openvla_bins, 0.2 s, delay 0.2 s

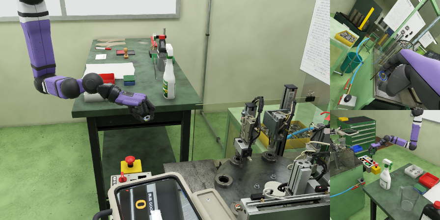R -71 28 1056, 42 83 38, 90 -33 -27, 23, tips 14 29 122, 24 68 123, 6 67 123, -8 29 65, -17 31 57. Base. Camera 668, 1 -89 -46

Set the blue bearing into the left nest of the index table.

129 128 128 127 129 128 24 128 128 128 128 128 128 128 128 128 128 128 128 128 128 128 136 154 106
